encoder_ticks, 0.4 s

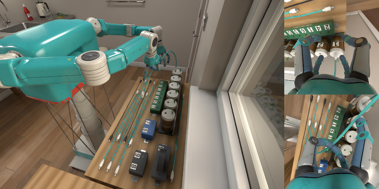R joints 94 7 -70 60 94 -70 96, 472 158 243, 4 38 -92, 91 -40 -13, 1, tips 0 -7 112, 76 0 121, 0 7 112, -85 0 118. L joints 37 66 -29 105 73 -82 -20, 490 365 171, 28 -15 -95, -52 81 -28, 72, tips 0 43 123, 43 0 123, 0 -43 123, -43 0 123. Torso joints 472. Base. Camera 628 -539 672, -24 72 -66, 96 29 -4
3122,2127,1246,2735,3122,1252,3142,1,0,-7,112,76,0,121,0,7,112,-85,0,118,2469,2804,1715,3242,2880,1116,1826,72,0,43,123,43,0,123,0,-43,123,-43,0,123,472,0,0,2048

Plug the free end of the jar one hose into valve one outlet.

3123,2126,1246,2735,3122,1251,3142,0,0,0,106,76,0,122,0,-5,103,-85,0,118,2356,2799,1760,3367,2915,1238,1762,72,0,43,123,43,0,123,0,-43,123,-43,0,123,472,0,0,2048
